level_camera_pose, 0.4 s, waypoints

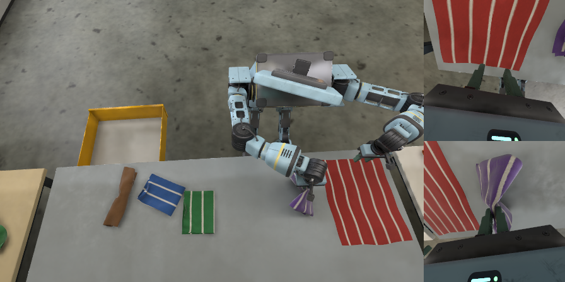R 371 1047 289, 14 99 0, -99 14 1, 10. L 647 1049 411, -5 100 1, -100 -5 1, 42. Base. Camera 2000, -4 89 45, 100 5 0
R593762322514599500401514501010 L662762353495600501400495501042 B500500500

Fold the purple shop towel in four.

R592753322514599500401514502005
